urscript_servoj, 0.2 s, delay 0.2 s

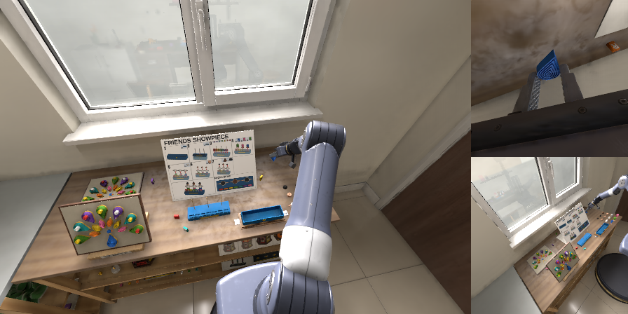R joints 28 69 56 50 46 107, 696 -201 73, 53 34 -78, -26 94 23, 31. Torso joints 497. Base. Camera 22 137 785, 69 -12 -71, -17 -98 0
servoj([0.4910, 1.2125, 0.9788, 0.8788, 0.7976, 1.8656])
rq_move(184)
set_torso([0.497])
set_base([0.000, 0.000, 0.0000])

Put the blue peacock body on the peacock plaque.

servoj([0.3901, 0.8490, 1.3743, 0.5894, 0.5136, 2.0642])
rq_move(198)
set_base([0.000, 0.000, -0.0003])
